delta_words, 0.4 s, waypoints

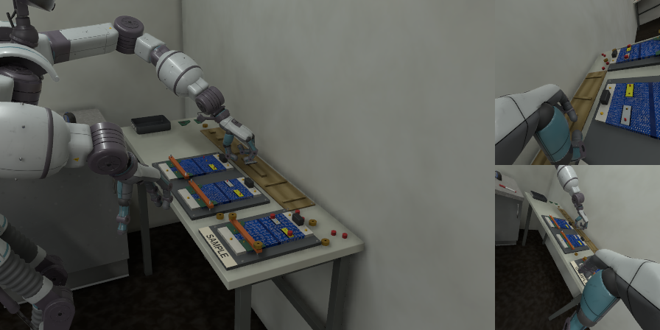R -242 629 1055, 0 100 0, 49 0 87, 119, tips 21 -14 152, 30 130 154, 6 130 155. L -6 773 1690, 7 100 -6, -95 8 30, 9, tips 24 -37 133, 26 -79 136, 9 -54 93. Base. Camera 824, 1 42 91, 100 -2 0

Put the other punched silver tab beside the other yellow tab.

R right 0t500500500i500500500m500500500 L right 26 up 1 away 58 tipaway 2 cw 26 tipleft 1 open 1t500500500i500500500m500500499 B500500500
